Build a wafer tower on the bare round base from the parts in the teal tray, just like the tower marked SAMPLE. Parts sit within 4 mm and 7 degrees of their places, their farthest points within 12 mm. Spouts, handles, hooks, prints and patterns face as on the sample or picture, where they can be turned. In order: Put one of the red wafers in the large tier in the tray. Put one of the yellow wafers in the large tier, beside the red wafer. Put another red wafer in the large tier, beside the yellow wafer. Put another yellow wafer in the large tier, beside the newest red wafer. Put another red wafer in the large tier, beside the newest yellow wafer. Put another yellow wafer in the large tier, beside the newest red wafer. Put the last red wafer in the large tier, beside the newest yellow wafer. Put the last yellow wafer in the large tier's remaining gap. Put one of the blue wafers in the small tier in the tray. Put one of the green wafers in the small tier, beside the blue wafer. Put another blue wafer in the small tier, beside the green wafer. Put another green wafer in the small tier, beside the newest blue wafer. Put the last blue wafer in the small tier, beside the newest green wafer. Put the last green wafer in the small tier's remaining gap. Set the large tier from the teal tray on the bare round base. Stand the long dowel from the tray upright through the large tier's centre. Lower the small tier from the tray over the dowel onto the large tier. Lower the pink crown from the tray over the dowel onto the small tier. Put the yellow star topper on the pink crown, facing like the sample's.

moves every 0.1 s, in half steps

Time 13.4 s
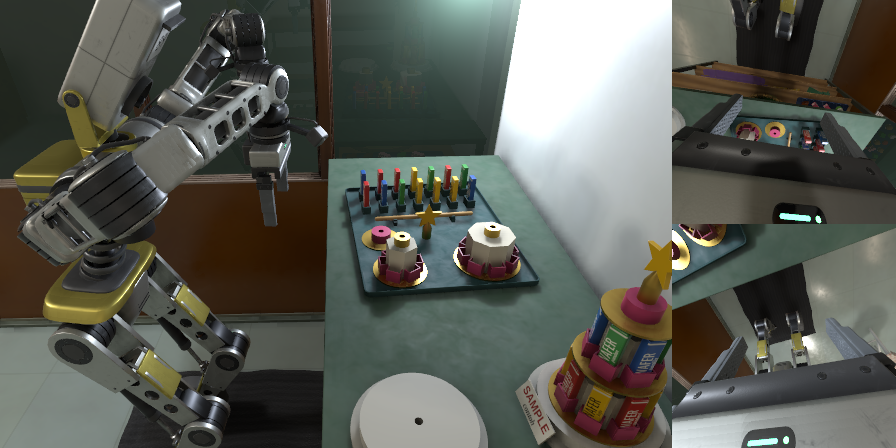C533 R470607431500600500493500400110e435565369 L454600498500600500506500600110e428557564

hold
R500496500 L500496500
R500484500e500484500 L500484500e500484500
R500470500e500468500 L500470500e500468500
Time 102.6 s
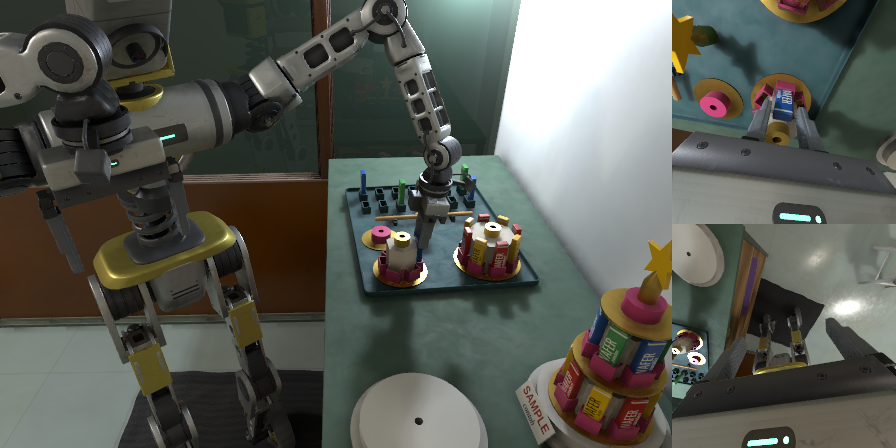C533 R439579361500600500418500442110e369537349 L544654468487599499507500400035e521539494

L500490500
L500472500
L498464523499500498500
L498470562498500494500
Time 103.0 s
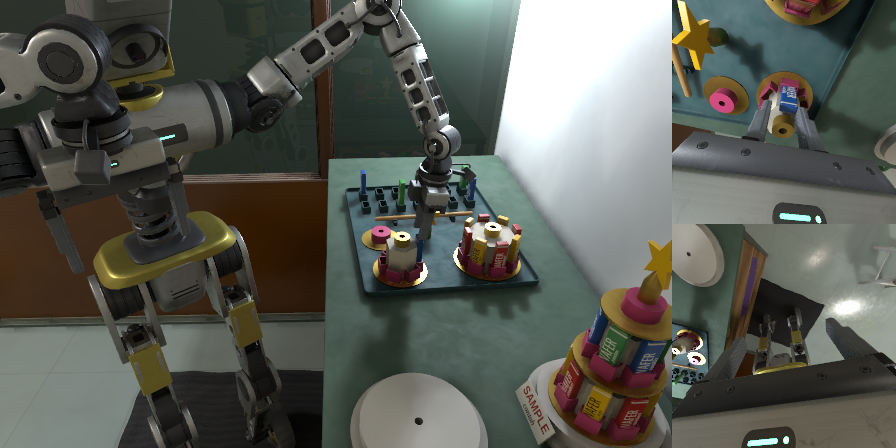C533 R439579361500600500418500442110e369537349 L543649471488599499507500400035e518536496

L498482590501500490500
L498490602502500489500
L498496605501500487500
L499498607501500487500
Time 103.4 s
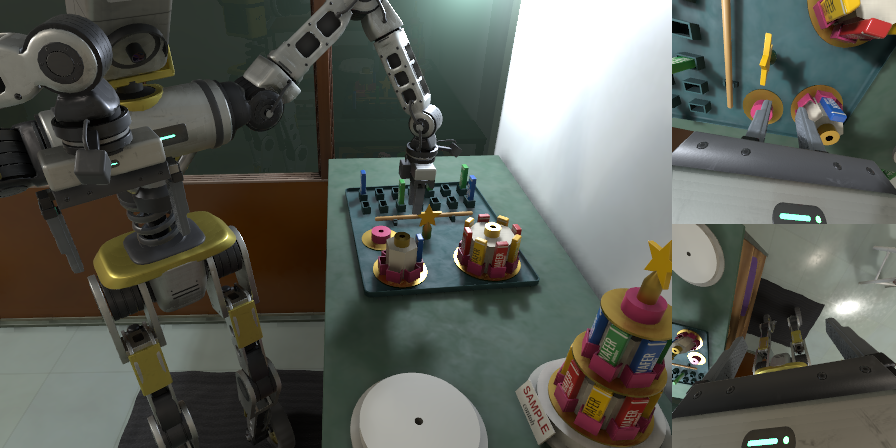C533 R439579361500600500418500442110e369537349 L543647494497600499507499400035e510530506

L500498608503500486500
L500498608503498486500
L497498608501498487500
L497498608501500487500
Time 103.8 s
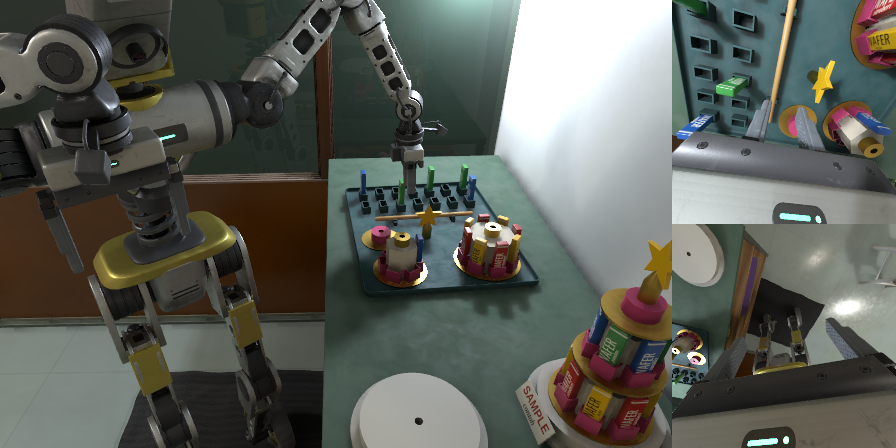C533 R439579361500600500418500442110e369537349 L543646518508600500508499400035e501530518

L498498602502500489500
L500498589503498491500
L498502569503498493500
L499510542
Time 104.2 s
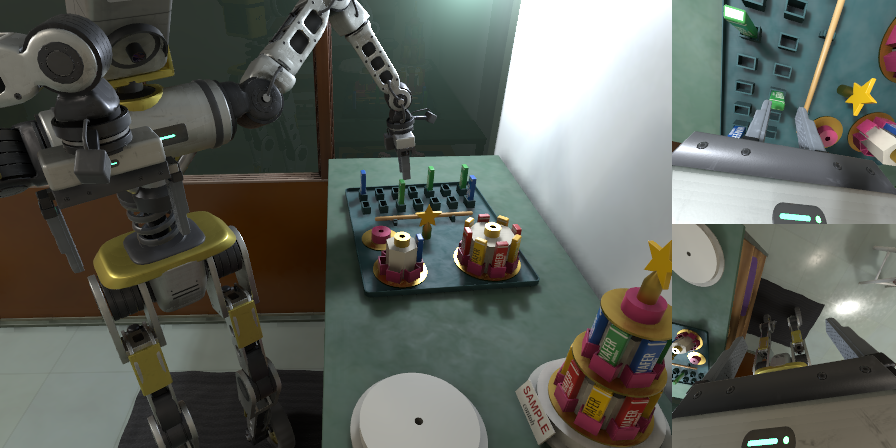C533 R439579361500600500418500442110e369537349 L542646535514599501509500400035e493533528

L499514520
L499512506
L500508500
hold
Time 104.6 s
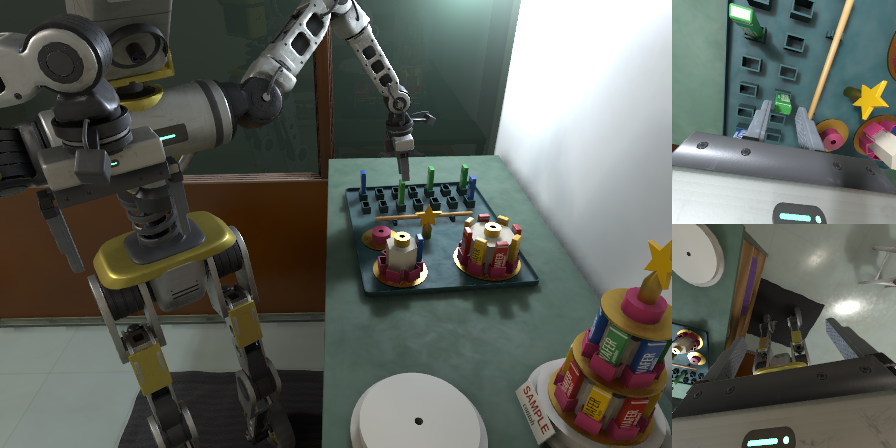C533 R439579361500600500418500442110e369537349 L542649537514599501509500400035e494535529

hold
hold
L500506500
L500514500
L500522500
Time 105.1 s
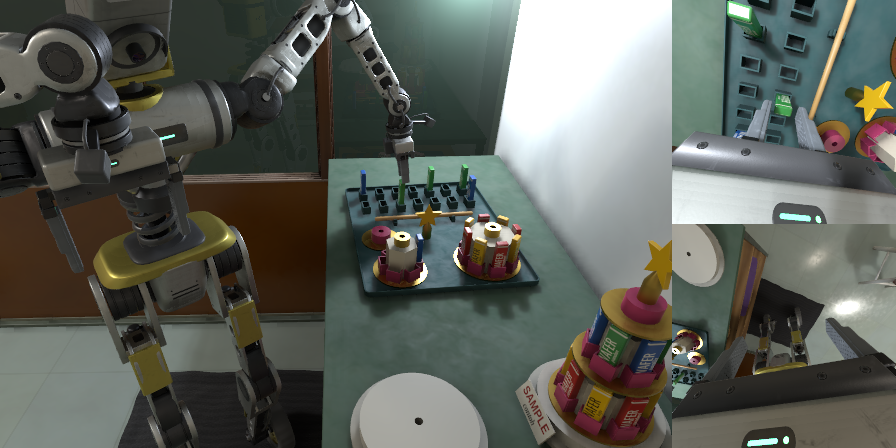C533 R439579361500600500418500442110e369537349 L542651537514599501509500400035e495536529

L500528500
L501524502
L501516502
hold
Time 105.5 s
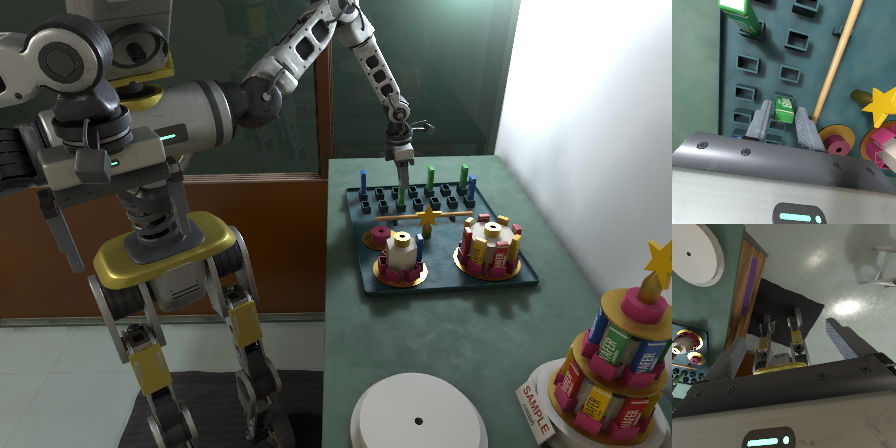C533 R439579361500600500418500442110e369537349 L542655537514599501509500400035e497539529

hold
hold
L500500500500500500489
hold
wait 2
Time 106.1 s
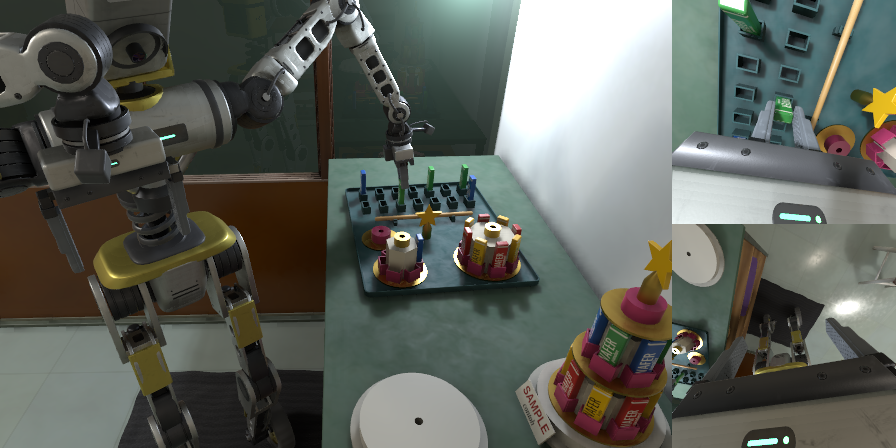C533 R439579361500600500418500442110e369537349 L542655537514599501509500400026e497539529

L500490500
L500472500
L499446491500502500500
L498422475
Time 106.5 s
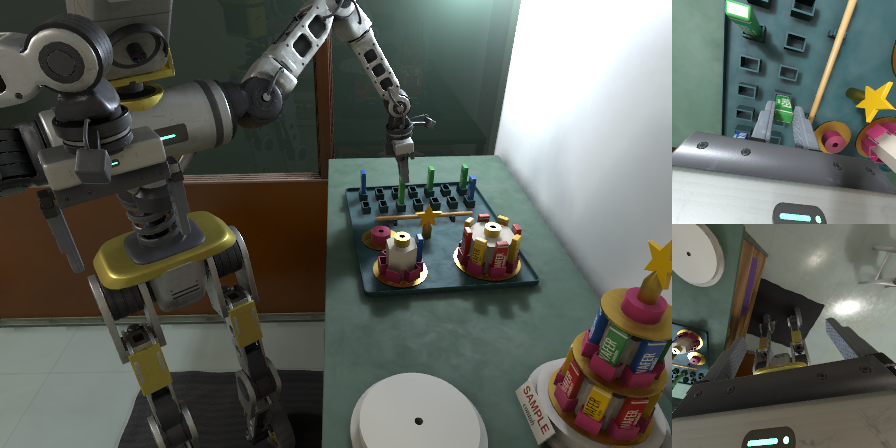C533 R439579361500600500418500442110e369537349 L542649536514599501508500400026e494535529

L498422453500512500497
L498440429500526500500
L498458415500536500500
L498466410500538500500
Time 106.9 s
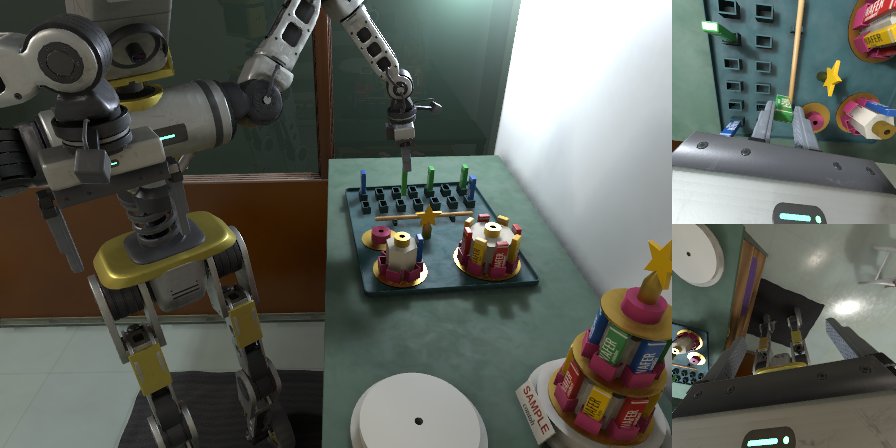C533 R439579361500600500418500442110e369537349 L542635522514599499491500400025e489524522

L497468408500538500500
L498474407498538501500
L497482406498538501500
L497488406500538500500e512496485
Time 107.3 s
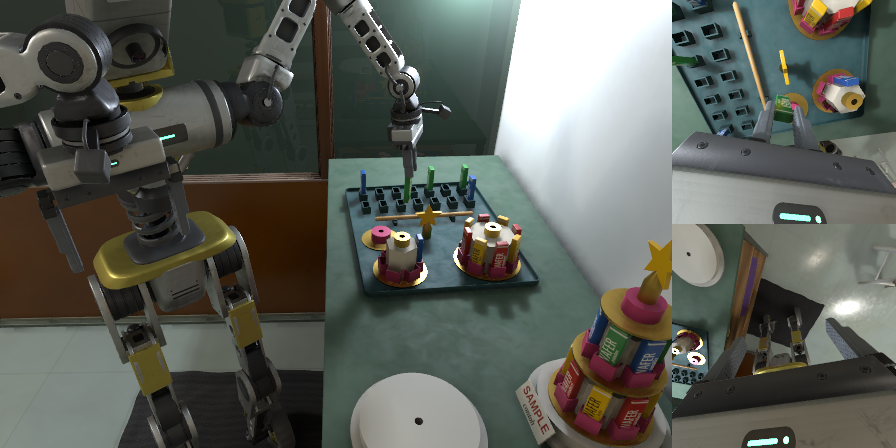C533 R439579361500600500418500442110e369537349 L541629501513599495462500407025e489520517

L497492406500538500500e519500485
L496496404498538501500e527508489
L496500404498538501500e531524506
L496500404500538500500e536532510
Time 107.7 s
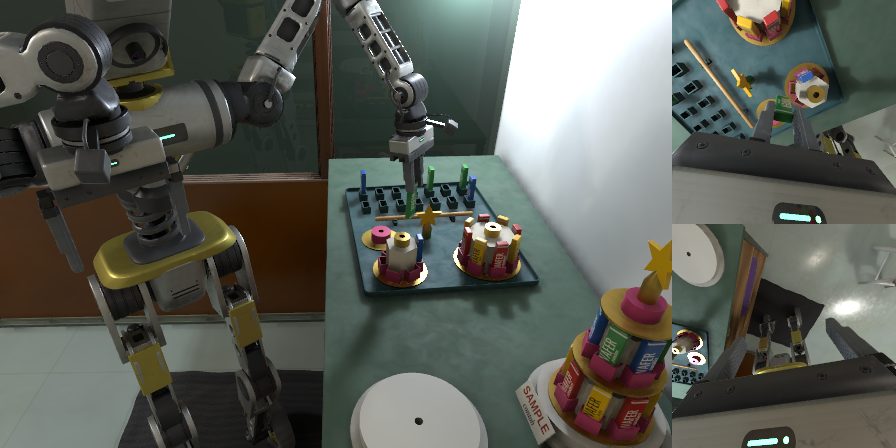C533 R439579361500600500418500442110e369537349 L540628480510599492437500423025e494522515

L498498407499536498500e540526495
L499498412497534499500e540520481
L499500426498526501500e536518478
L497502449500514500500
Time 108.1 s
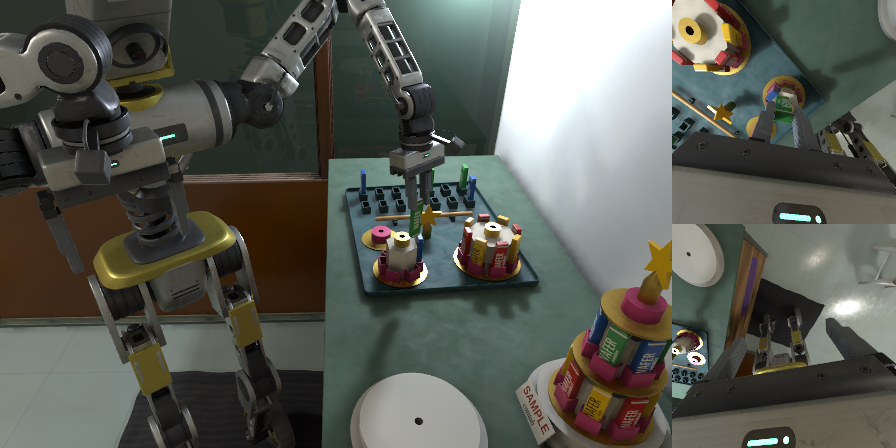C533 R439579361500600500418500442110e369537349 L540628461508599489420500441025e503527512

L497504471500506500500
L498508487
L501508494497500499500
L502504499
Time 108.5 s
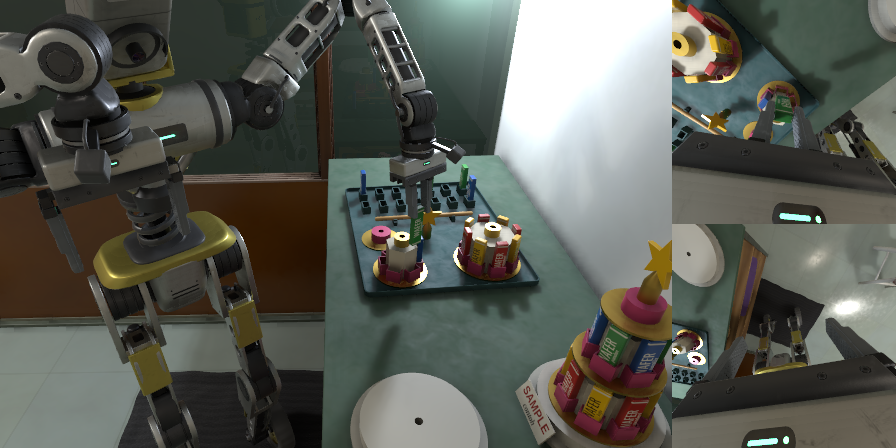C533 R439579361500600500418500442110e369537349 L540629457508599489418500443025e506528509

hold
hold
hold
L500516500
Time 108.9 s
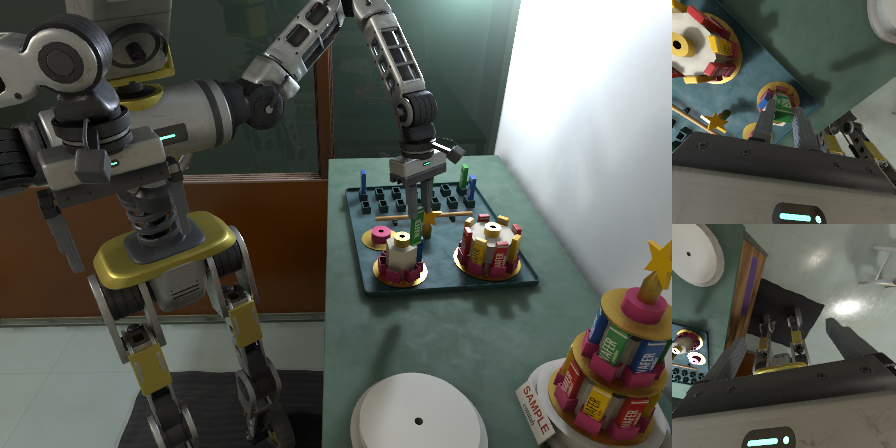C533 R439579361500600500418500442110e369537349 L540630457508599488418500443025e506528510

L499536503
L499556503502500499500
L499570503
L498564501
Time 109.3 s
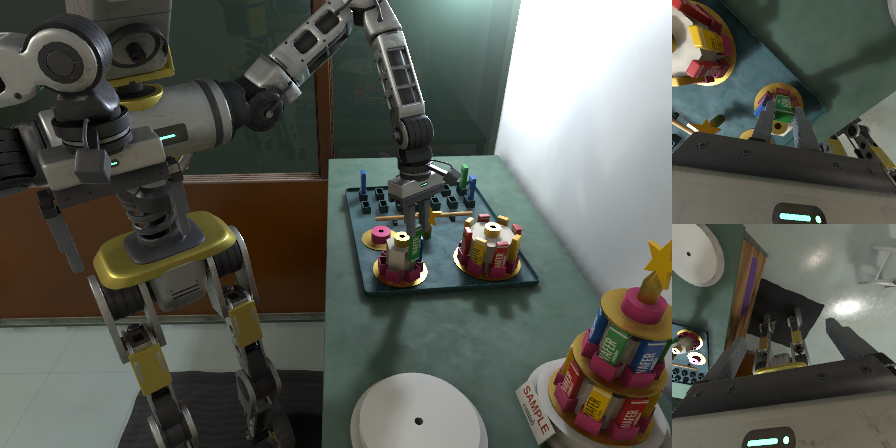C533 R439579361500600500418500442110e369537349 L540643457509599489418501443025e512532505

L498548501
L498538501
L500536500
L500532500
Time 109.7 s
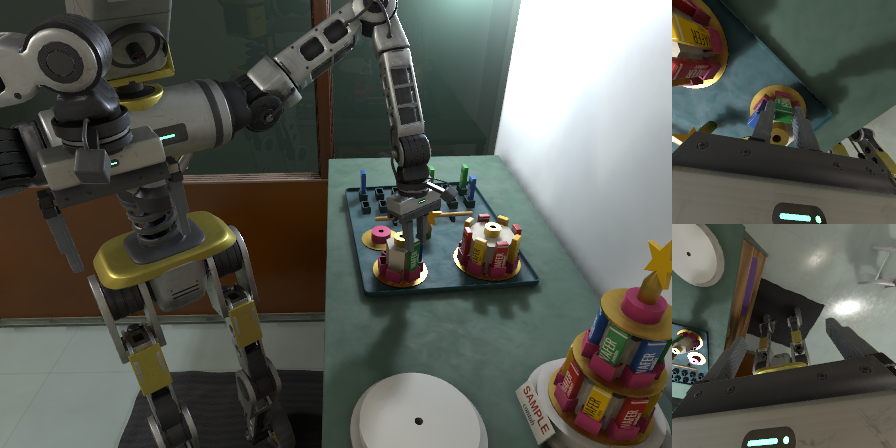C533 R439579361500600500418500442110e369537349 L539652458509599489418501443025e517537501

L500526500
L500514500
L500504500
hold
hold
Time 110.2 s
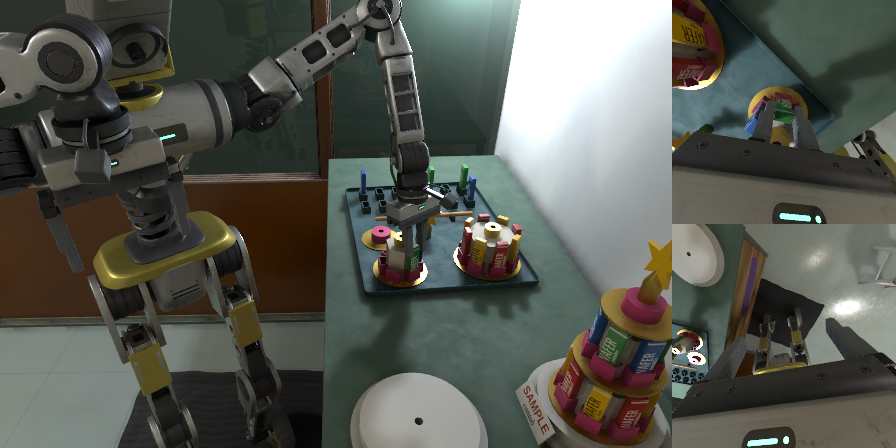C533 R439579361500600500418500442110e369537349 L539654457509599489418501443025e519539500

L500500500500500500510
hold
hold
hold
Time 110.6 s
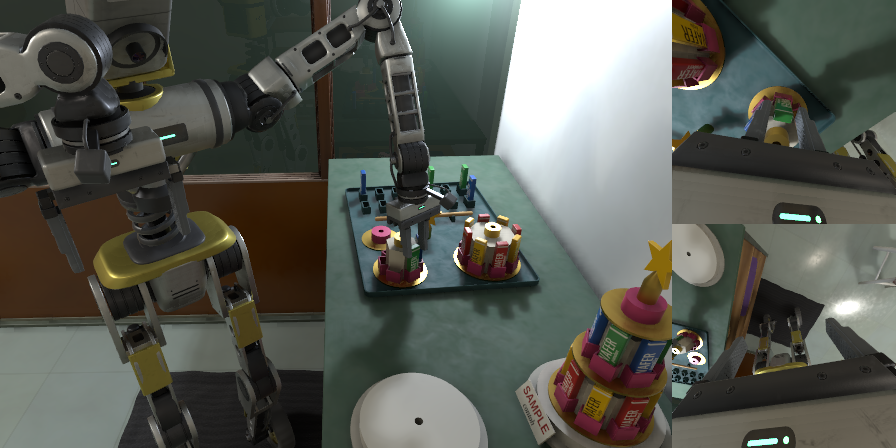C533 R439579361500600500418500442110e369537349 L539654457509599489418501443035e519539500

L500490500
L501472502
L509456518500494500500
L528450546500482500500
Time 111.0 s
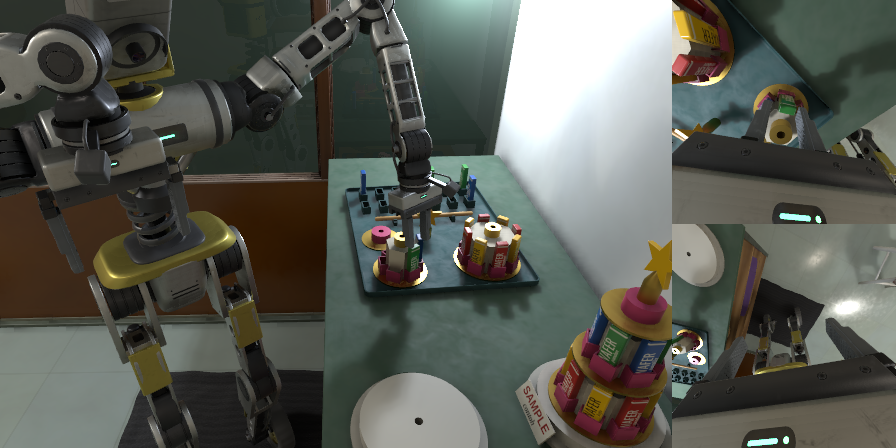C533 R439579361500600500418500442110e369537349 L541647460509599489420501440035e516536503

L545462571500472500500
L553482587500468500500
L559498595500466500500
L560502597500464500500
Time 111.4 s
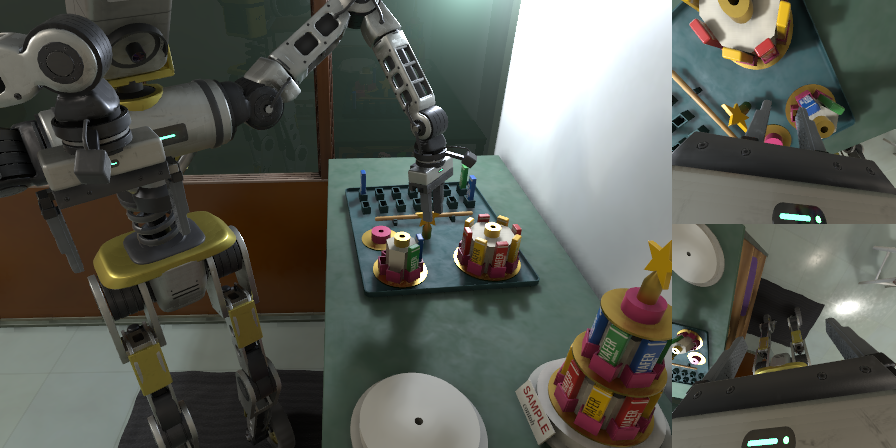C533 R439579361500600500418500442110e369537349 L553644480512599491438500422035e509535513

L560500597500464500500
L560498597500464500500
L560500597503464501500
L559502595503464501500
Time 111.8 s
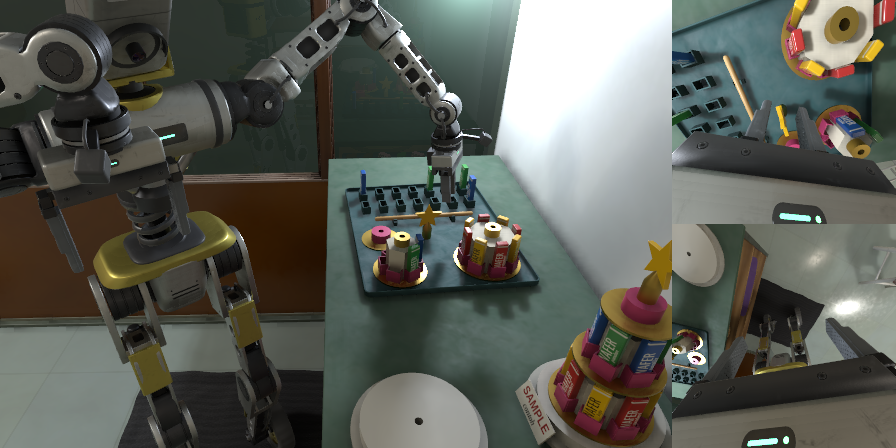C533 R439579361500600500418500442110e369537349 L566644501513599495462500408035e508540520

L557502596500464500500
L557502596500464500500
L560504597502464499500
L560506597502464499500
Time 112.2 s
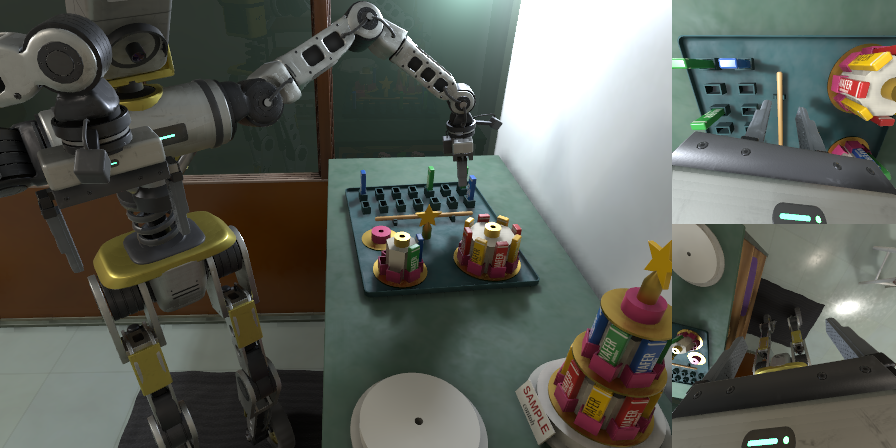C533 R439579361500600500418500442110e369537349 L579644523514599498489500401035e511549522

L557506592500466500500
L551504584500470500500
L541506564502480499500
L525512541502490499500
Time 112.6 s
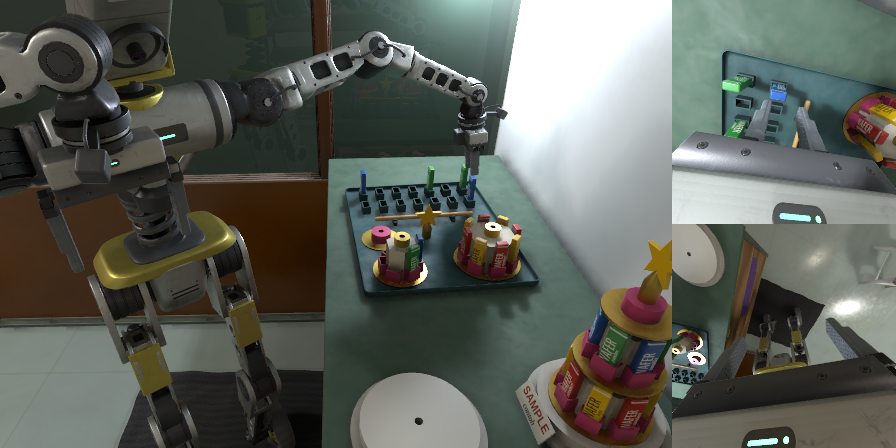C533 R439579361500600500418500442110e369537349 L589646539513599500508499400035e516564522

L513516523
L506514508
L503508501
hold
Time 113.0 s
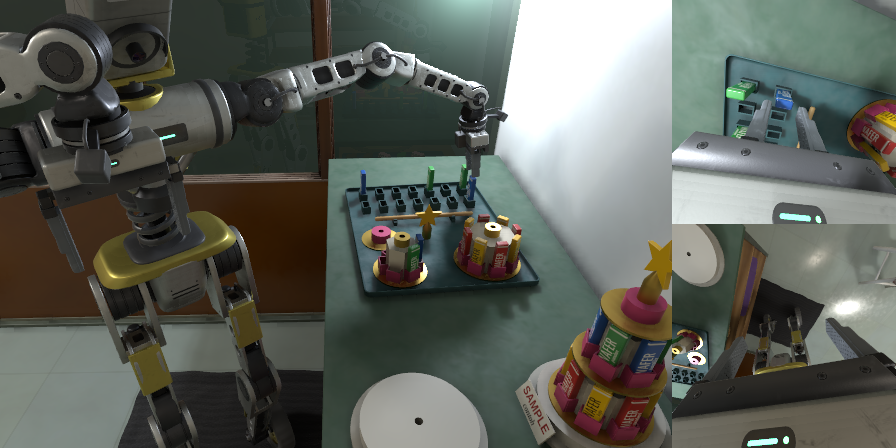C533 R439579361500600500418500442110e369537349 L590648541514599501508500400035e518569521

hold
L500506500
L500514500
L502524499
L503528501
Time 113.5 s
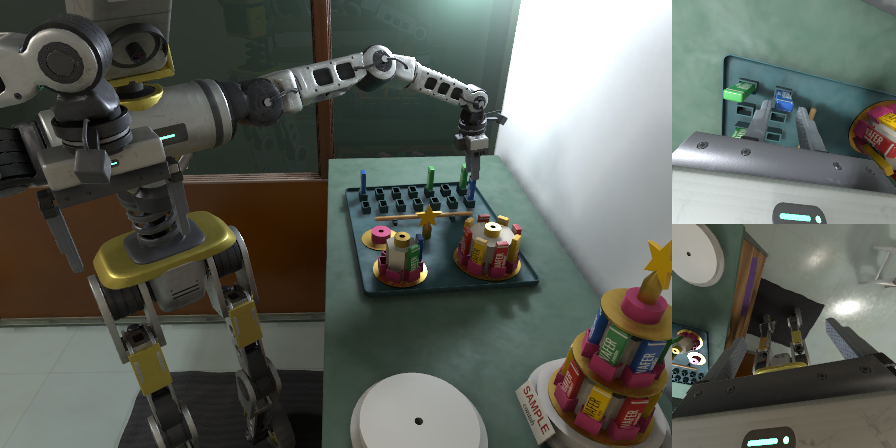C533 R439579361500600500418500442110e369537349 L590651540513599501508500400035e518571520

L503524501
L500516500
L500506500
hold
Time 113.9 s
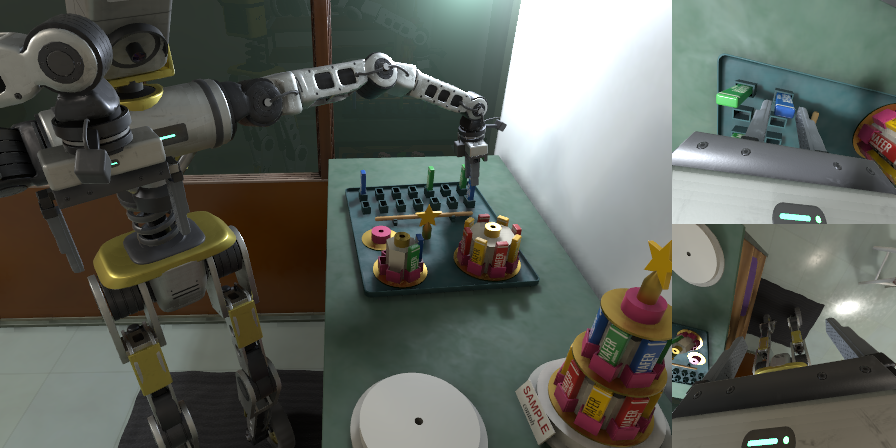C533 R439579361500600500418500442110e369537349 L591655541514599501508500400035e519575519

hold
L500500500502500499488
hold
L500500500500500500500
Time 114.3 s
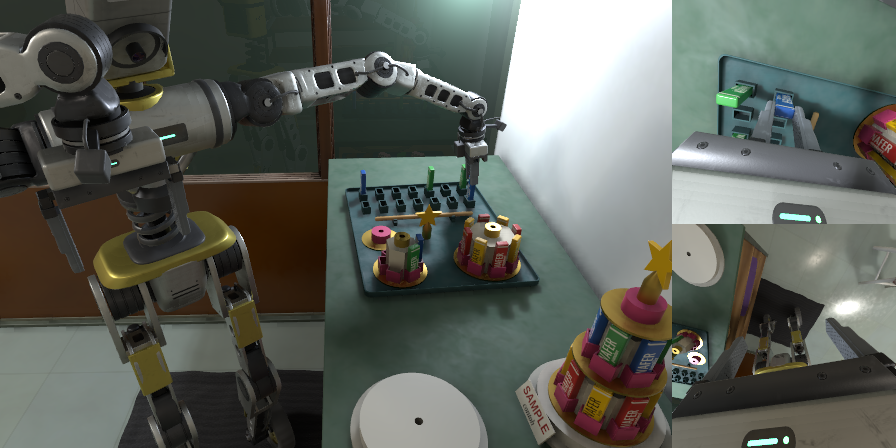C533 R439579361500600500418500442110e369537349 L591655541514599502508501400025e519574520

hold
L500490500
L500474500
L496448493
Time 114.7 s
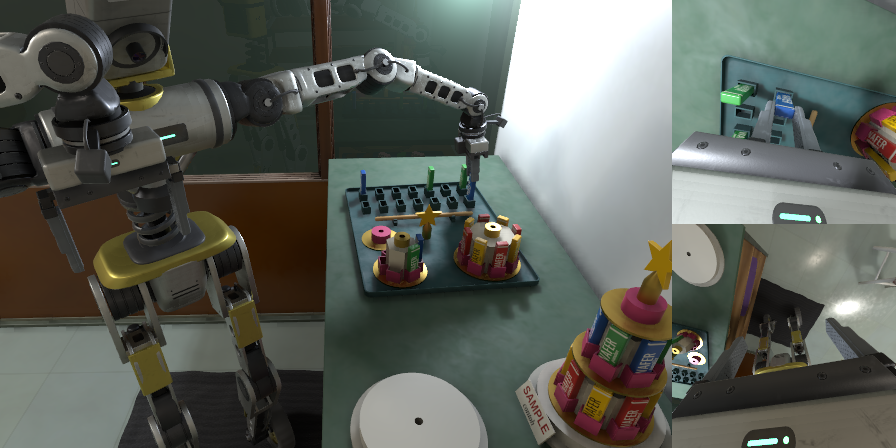C533 R439579361500600500418500442110e369537349 L591651540514599501508500400026e519572520

L487424484
L476422468500492500500
L459440446500480500500
L448456429498474501500
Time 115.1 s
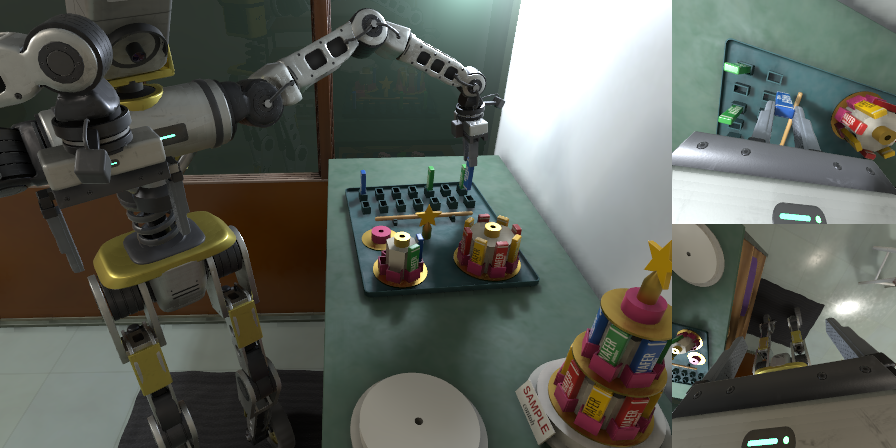C533 R439579361500600500418500442110e369537349 L584636531514599503518501402026e513552522

L441462422498470501500
L439466420498470501500
L440468417498470501500
L440474417498468501500
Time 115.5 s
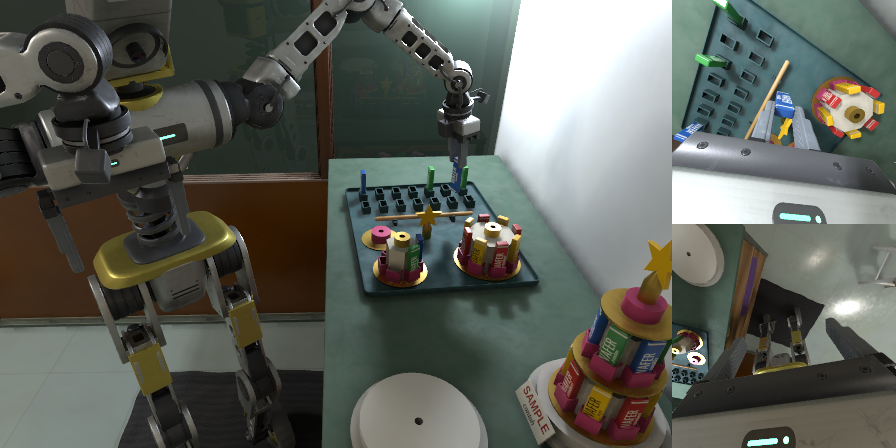C533 R439579361500600500418500442110e369537349 L571628514513599506540500408026e506533515

L437482417498468501500
L437490417498468501500
L437496417498468501500e485458445
L437500417500470500500e485468460
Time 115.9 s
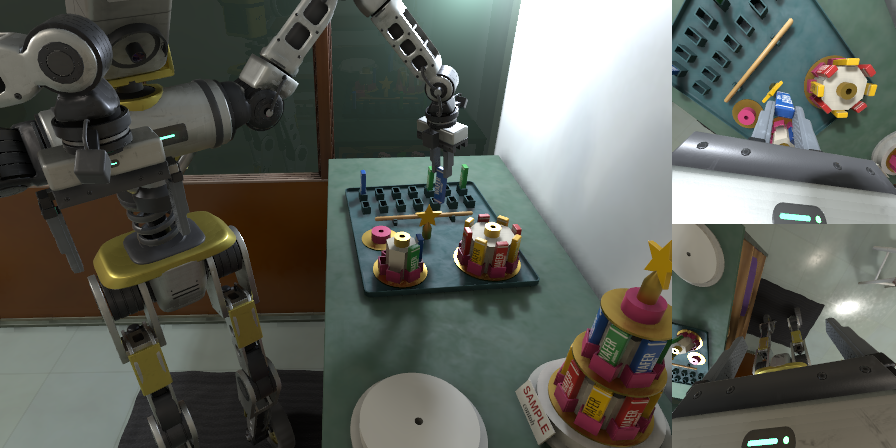C533 R439579361500600500418500442110e369537349 L557626495511599509561500421026e502520501

L437500417500470500500e486476468
L439500416498468501500e489482469
L439500416498468501500e491486472
L437500417498468501500e497492481
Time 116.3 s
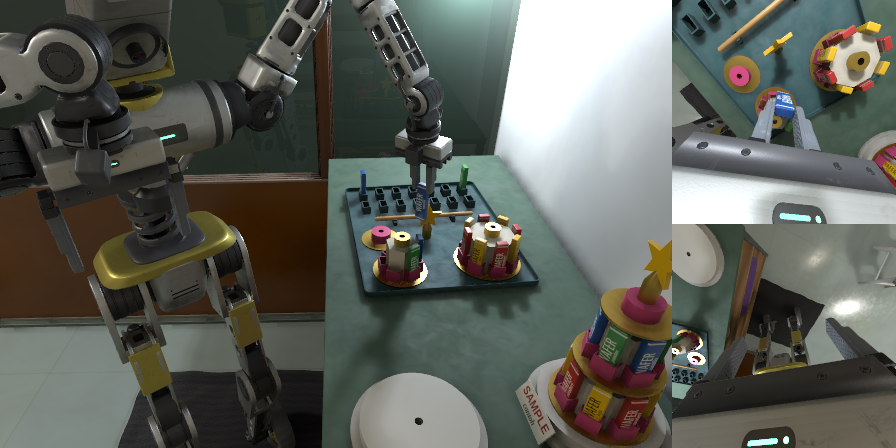C533 R439579361500600500418500442110e369537349 L543627476509599511578500437026e500516494

L437500417498468501500e501498487
L442500421500470500500e507502486
L449500431500474500500e509504484
L459504446498480501500e513506487
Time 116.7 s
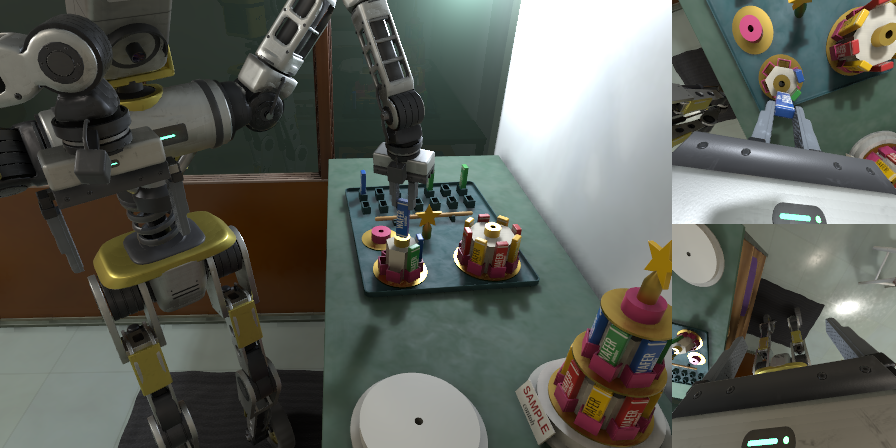C533 R439579361500600500418500442110e369537349 L531626460507599513589500454026e501515490

L472510466498488501500e515508490
L488514482e514510496
L497512492e512512504
L499508498e510510508
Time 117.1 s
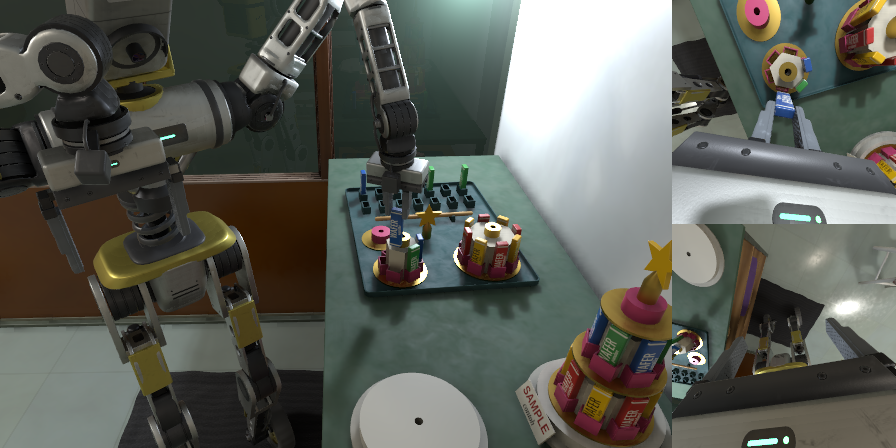C533 R439579361500600500418500442110e369537349 L528629456506599513591500457026e503517488

hold
hold
hold
L501516502e514512503
L502536503e531528503
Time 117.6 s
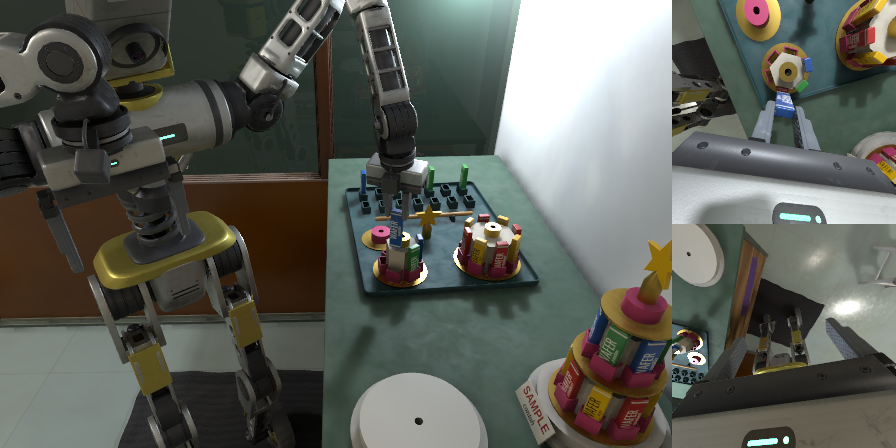C533 R439579361500600500418500442110e369537349 L528631457506599513590500457026e505519489

L502558503e546544500
L502570503e552556499
L501564502e545554499
L501548502502500499500e532540493
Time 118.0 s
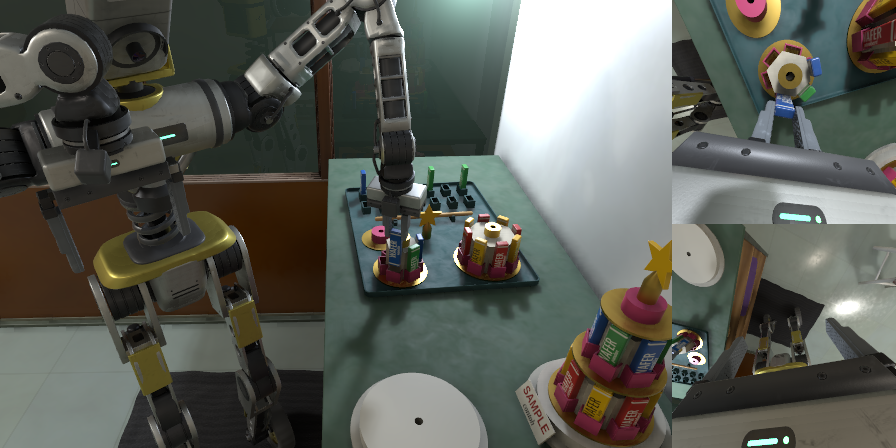C533 R439579361500600500418500442110e369537349 L528644457506599513590500457026e516530489

L501540502e523528484
L500536500e518522481
L500532500
L499526498
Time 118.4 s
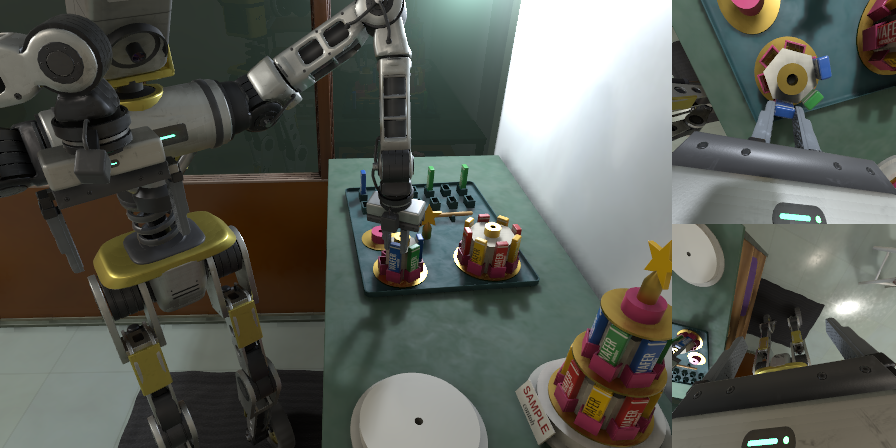C533 R439579361500600500418500442110e369537349 L529653458506599514590500457026e520535485

L499514498
L500504500
L500502500498500501497
hold
